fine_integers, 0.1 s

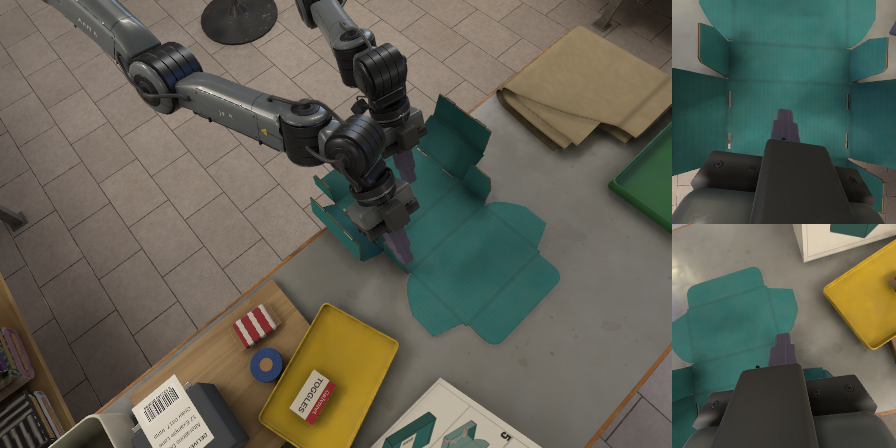R 808 -81 93, 61 -5 -79, -8 -100 0, 0. L 691 51 55, 50 -6 -87, -13 -99 0, 0. Base. Camera 929 -282 722, -35 22 -91, 65 76 -6
80770,-8107,9312,29432,-1223,10121,0,69129,5086,5525,29979,-2005,8037,0,0,0,0

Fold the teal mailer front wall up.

81808,-8168,8093,29349,-1103,10498,0,69414,4944,2825,30008,-1876,8045,103,-16,5,1
